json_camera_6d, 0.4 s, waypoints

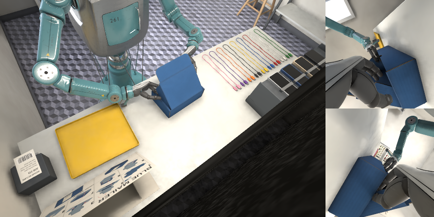R -13 -62 965, 89 45 1, 41 -83 38, 0, tips 14 37 123, 21 49 125, 5 53 122. L 142 -191 1034, 29 95 -13, 92 -24 31, 50, tips 15 -14 124, 21 -79 125, 4 -79 125. Base. Camera 890, 6 -49 -87
{"right": {"position": [-0.013, -0.062, 0.965], "rotation": [-0.181, 0.333, 0.925, 0.413, -0.828, 0.379], "gripper": 0.000, "thumb": [0.014, 0.037, 0.123], "index": [0.021, 0.049, 0.125], "middle": [0.005, 0.053, 0.122]}, "left": {"position": [0.142, -0.191, 1.034], "rotation": [-0.261, 0.211, 0.942, 0.920, -0.240, 0.308], "gripper": 0.050, "thumb": [0.015, -0.014, 0.124], "index": [0.021, -0.079, 0.125], "middle": [0.004, -0.079, 0.125]}, "base": [0.000, 0.000, 0.000]}

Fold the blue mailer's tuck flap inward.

{"right": {"position": [-0.013, -0.060, 0.968], "rotation": [-0.190, 0.337, 0.922, 0.407, -0.828, 0.386], "gripper": 0.000, "thumb": [0.019, 0.058, 0.115], "index": [0.019, 0.026, 0.113], "middle": [0.004, 0.049, 0.121]}, "left": {"position": [0.163, -0.248, 1.036], "rotation": [-0.396, -0.028, 0.918, 0.859, -0.363, 0.360], "gripper": 0.051, "thumb": [0.015, -0.014, 0.124], "index": [0.021, -0.079, 0.125], "middle": [0.005, -0.079, 0.125]}, "base": [0.000, 0.000, 0.000]}
